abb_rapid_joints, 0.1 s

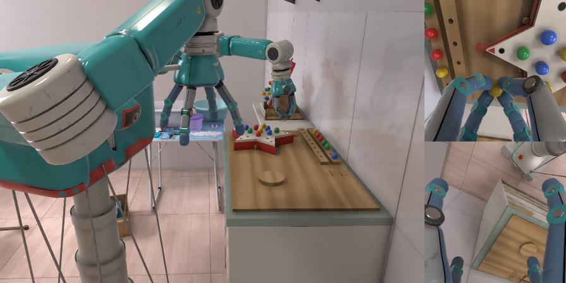R joints 87 46 -47 106 103 -113 -7, 394 -145 247, 0 0 -100, 1 100 0, 126, tips 0 -73 123, 72 0 123, 0 72 123, -72 0 123. L joints 63 85 -60 98 -91 82 -89, 472 462 101, 13 5 -99, -46 -88 -10, 11, tips 0 13 122, 12 0 123, 0 -12 123, -12 0 123. Torso joints 485. Base. Camera 603 -685 436, -31 88 -36, 95 32 -2
T_ROB_R: MoveAbsJ [87.0,45.8,-47.0,106.4,103.1,-113.3,-7.5], vmax, fine, tool0;
T_ROB_R: g_MoveTo 126.1;
T_ROB_R: Set_thumb [0.0,-72.6,123.2];
T_ROB_R: Set_index [72.4,0.0,123.3];
T_ROB_R: Set_middle [0.0,72.4,123.3];
T_ROB_R: Set_ring [-72.4,0.0,123.3];
T_ROB_L: MoveAbsJ [62.6,84.6,-59.5,98.0,-90.7,82.0,-89.5], vmax, fine, tool0;
T_ROB_L: g_MoveTo 11.5;
T_ROB_L: Set_thumb [0.0,12.9,122.4];
T_ROB_L: Set_index [12.3,0.0,122.9];
T_ROB_L: Set_middle [0.0,-11.9,123.0];
T_ROB_L: Set_ring [-12.5,0.0,123.2];
Set_torso [485.5];
Set_base [0.0,0.0,0.0];

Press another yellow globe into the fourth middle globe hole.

T_ROB_L: MoveAbsJ [61.1,88.2,-58.5,111.5,-90.3,81.2,-80.3], vmax, fine, tool0;
T_ROB_L: g_MoveTo 0.0;
T_ROB_L: Set_thumb [0.0,1.3,115.6];
T_ROB_L: Set_index [-7.1,0.0,111.0];
T_ROB_L: Set_middle [0.0,7.3,111.1];
T_ROB_L: Set_ring [7.4,0.0,111.4];
Set_base [0.1,0.0,0.0];
